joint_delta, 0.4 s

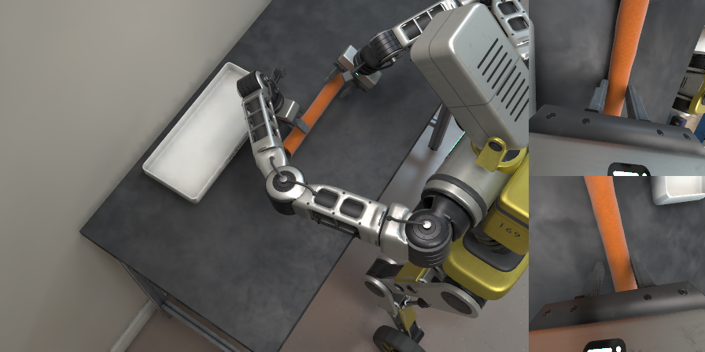R joints 75 45 -88 113 -123 62 -23, 483 -100 29, 43 28 -86, 89 5 46, 46. L joints 80 16 -86 56 -70 93 -44, 487 57 32, -41 -29 -87, -90 -5 44, 31. Torso joints 394. Base. Camera -36 708 1481, 31 -30 -90, -78 -62 -6

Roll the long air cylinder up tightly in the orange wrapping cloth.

R498502500503492498503500 L496484500466509518487515
